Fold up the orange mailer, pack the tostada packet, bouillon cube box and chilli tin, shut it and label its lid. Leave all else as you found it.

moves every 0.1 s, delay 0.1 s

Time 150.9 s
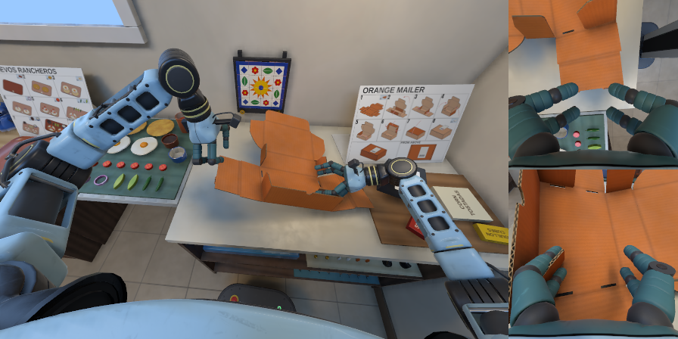C552 R557627335416551518516492598084t518450631i519550631m481550631r481450631e604598248 L475589331518598497484500401034t519525610i519475610m481475610r481525610e404565298 E508552

L521493488501500505500e518482513
L510496493
hold
Rr500462484
hold
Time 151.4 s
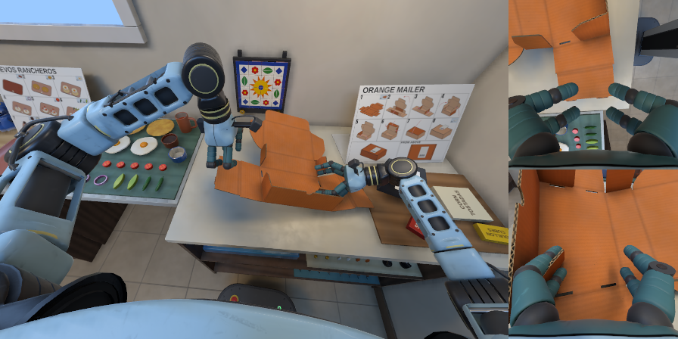C552 R557627335416551518516492598084t519450631i519550631m481550631r481450631e604598248 L484587326510600499484500401034t519525610i519475610m481475610r481525610e411558304 E508552

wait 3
L499501500
Rt500513502
hold
Rm500501499
hold
Rm500501500
hold
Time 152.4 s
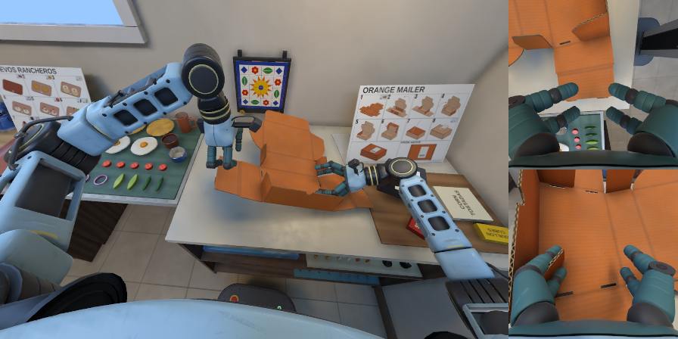C552 R557627335416551518516492598084t519450631i519550631m481550631r481450631e604598248 L484587326510599499484500401034t519525610i519475610m481475610r481525610e410558303 E508552

L502500499
L512503497498498501500e508492505
Rr500462485 L524507495497496502500e519490510
Rm500499500 L541512492495494503500
L554516489493492504500
Rt500514501 L564519487492491505500
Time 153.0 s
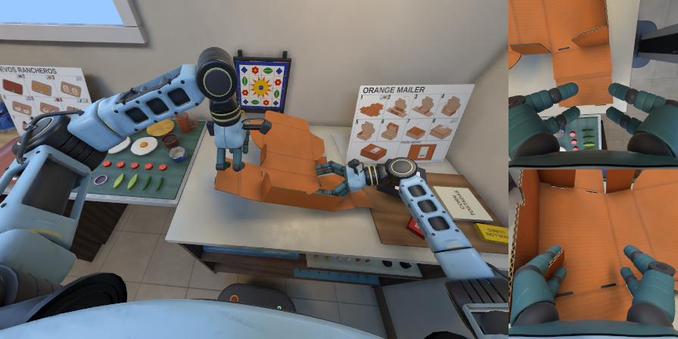C552 R557627335416551518516492598084t519450631i519550631m481551631r481450631e604598248 L489588325509600497487498401034t519525610i519475610m481475610r481525610e416556306 E508552

L570522486492490506500
L573524485493490505500
L571526484494490504500
L560534483496493503500
L544542483498496501500t500496499i500504499m500504499r500496499
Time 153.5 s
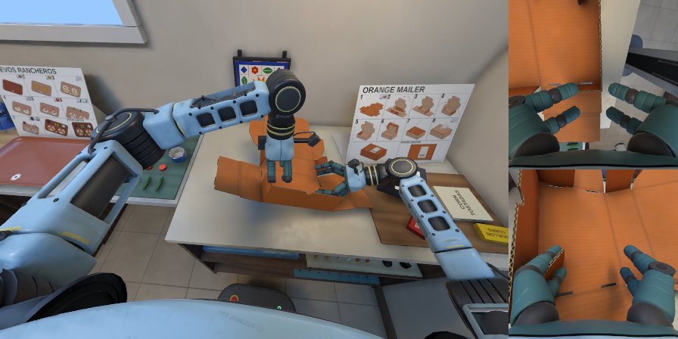C552 R557627335416551518516492598084t519450631i519550631m481550631r481450631e604598248 L517598320501599485502485401034t519525610i519475610m481475610r481525610e443558311 E508552

L522546485e519517495
Rt499513501 L505544488t500496500i500505500r500495500e500519496
L496535491t500495500i500505500m500505500r500495500e493515498
L494525494t500495500i500505500m500505500r500495500
L495514497t500495500i500505500m500505500r500495500
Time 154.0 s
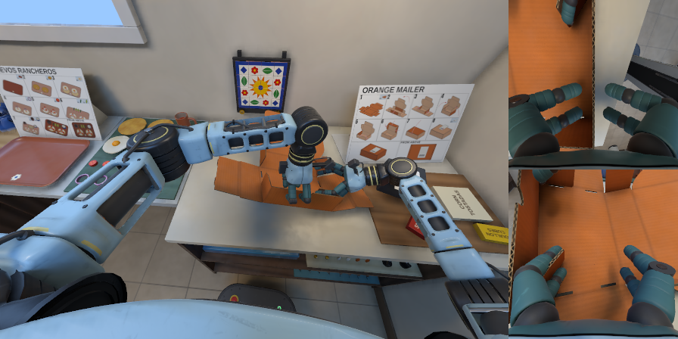C552 R557627335416551518516491598084t519450631i519550631m481550631r481450631e604598248 L528614315500599483505483402024t519520609i519480609m481479609r481520609e452565309 E508552

L497507498t500495500i500505500m500505500r500495500
Lt500495500i500505500m500505500r500495500
Lt500495500i500505500m500505500r500495500
Lt500495500i500505500m500505500r500495500
Lt500495500i500505500m500505500r500495500
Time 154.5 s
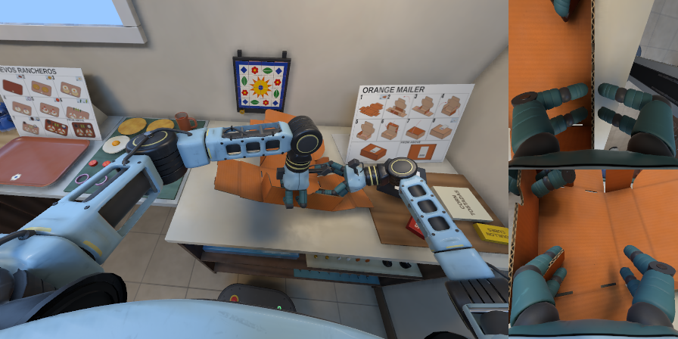C552 R557627335416550518516491598084t518450631i519550631m481550631r481450631e604598248 L527618314501599483505483402009t519512609i519487609m481486609r481513609e451566309 E508552

Lt500495500i500505500m500505500r500495500
Lt500495500i500505500m500505500r500495500
Lt500500499i500500499m500505500r500495500
Lt500497497i500504497m500504497r500496497
Rt500512501 Lt500492493i500512490m500511490r500489490
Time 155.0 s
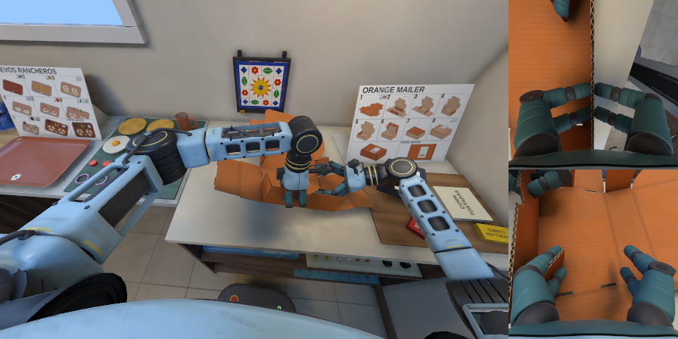C552 R557627335416551518516491598084t518450631i519550631m481550631r481450631e604598248 L527618314501599483505483402000t519508610i519491610m481492610r481507610e451566309 E508552

Lt500487489i500519483m500517482r500483482
R498501498 Lt500487488i500519481m500518481r500482481
R501499498 Lt500488489i500518482m500517483r500483483
R504495497 Lt500488490
R509490496 Li500518483
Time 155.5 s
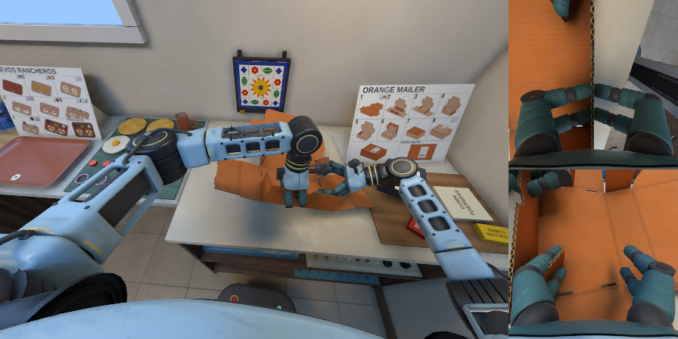C552 R557626335416550518516492598084t519450631i519550631m481550631r481450631e604598248 L527618314501599483505483402000t519505607i519493608m481494607r481506608e451566309 E508552

R514484495
R519477495
R521471496
R521466496r500467485 Lt500489492m500518482
R520463496
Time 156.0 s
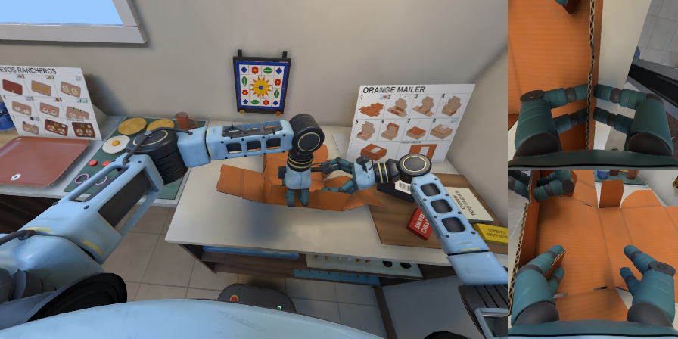C552 R561621334417552520517490598083t519451632i519550631m481550631r481446631e607596246 L528617314503598483505483402000t519506606i519493607m481493609r481506608e451566309 E508552

R517470496t498510500r500468486
hold
Rt499500500r500481490 Lt500487491i500517485m500519478
Rt500492499r500494496
Rt501490499r500500499
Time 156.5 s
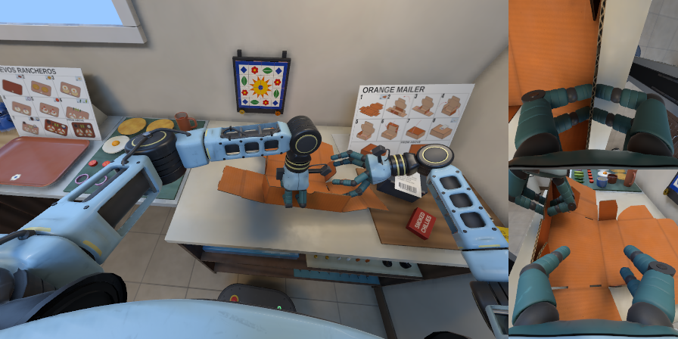C552 R566612333416551518517492598075t518459632i519550631m481550631r481425623e609593247 L527618314502599483504483402000t519507607i519495607m481492610r481504607e450567309 E508552

Rr500504501
R499499498r500508503
Rr500510504
Rr500512504
Rr500512504 Lt500487489m500519479r500485485
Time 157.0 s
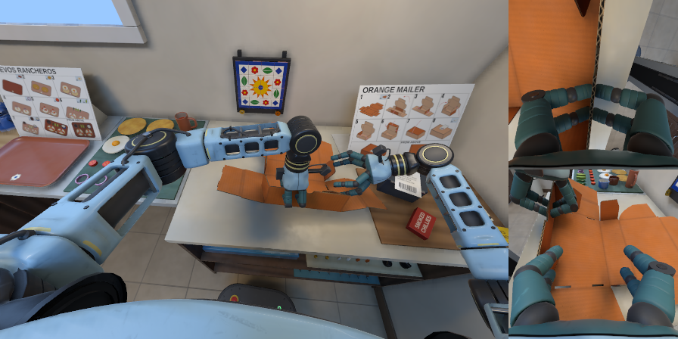C552 R566612333415550517516493599083t519450631i519550631m481550631r481436627e609593247 L527618314502599483504483402000t519507607i519494607m481492610r481504607e450567309 E508552

Rr500512503
Rr500510503
Rr500508502
Rr500505501
hold
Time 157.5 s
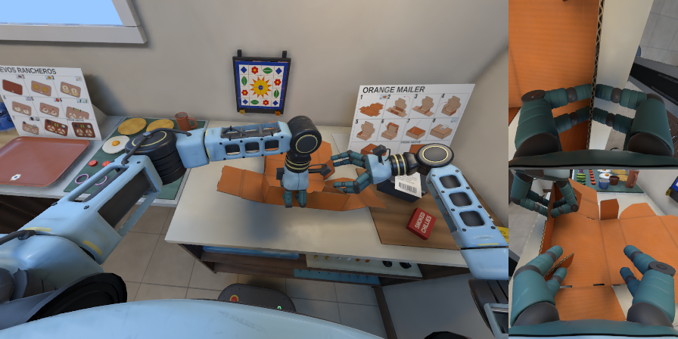C552 R566612333415550517516493599084t519450631i519550631m481550631r481451632e609593247 L527618314502599483505483402000t519507606i519494607m481492610r481504607e450567309 E508552

hold
hold
R499498499r500499500
R502496499 L496500500502500500500
R505493498r500498500 L493500500504501500500
R507490498 L487501501508501499500t500487488m500519480r500485486
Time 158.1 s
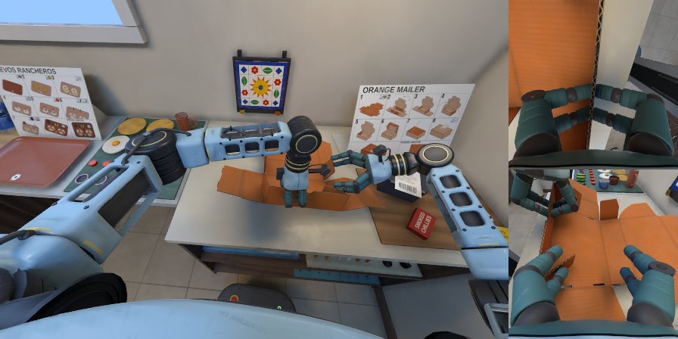C552 R566611333415550517516493599084t519450631i519550631m481550631r481453632e609592247 L527618314502599484505484401000t519507606i519494607m481492610r481504607e450567309 E508552

R507489497r500497499 L482502501511502498500
R505491498 L477506502515503496500
L473511503517503495500
L470516503518504495500
L469519503519504495500
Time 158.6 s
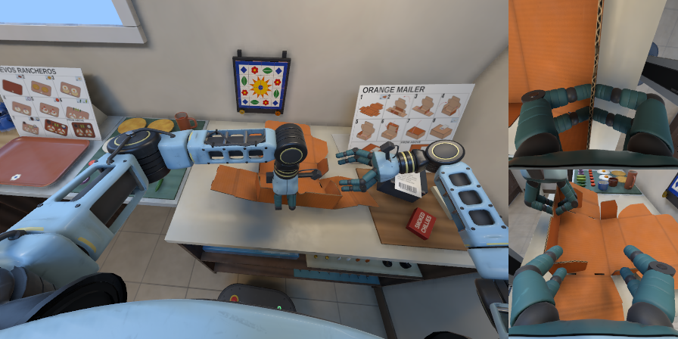C552 R569608333415550517516493599084t519450631i519550631m481550631r481450631e610591247 L520620315506600500501500400000t519506606i519494607m481492610r481504607e440567310 E508552

L469522502520504495500
L470524502520504495500
L473525501518504496500
L476524501515503496500
L481521501512502497500
